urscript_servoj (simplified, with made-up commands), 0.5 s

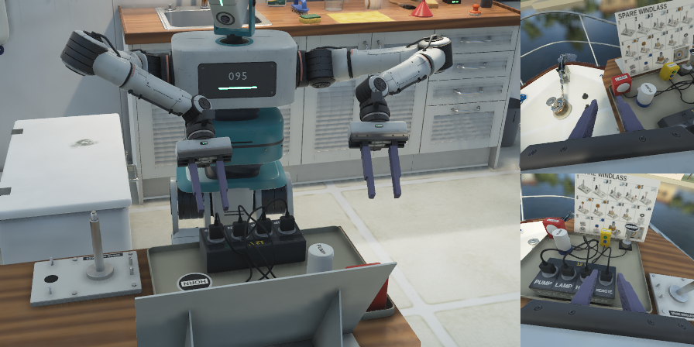R joints 119 26 -125 140 -141 77 122, 461 -92 131, 79 9 -61, 11 -99 0, 46. L joints 124 70 -121 127 -125 56 66, 548 281 190, 76 -6 -64, -8 -100 0, 46. Torso joints 319. Base. Camera 1799 -179 860, -89 13 -43, 14 99 1
right: servoj([2.0777, 0.4506, -2.1815, 2.4448, -2.4667, 1.3434, 2.1322])
right: rq_move(164)
left: servoj([2.1658, 1.2150, -2.1202, 2.2161, -2.1836, 0.9701, 1.1532])
left: rq_move(164)
set_torso([0.319])
set_base([0.000, 0.000, 0.0000])

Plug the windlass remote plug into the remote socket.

right: servoj([2.2795, 0.5420, -2.0342, 2.4089, -2.0469, 1.2256, 1.8850])
left: servoj([2.1658, 1.2143, -2.1202, 2.2163, -2.1837, 0.9709, 1.1540])
set_base([0.000, 0.000, -0.0001])
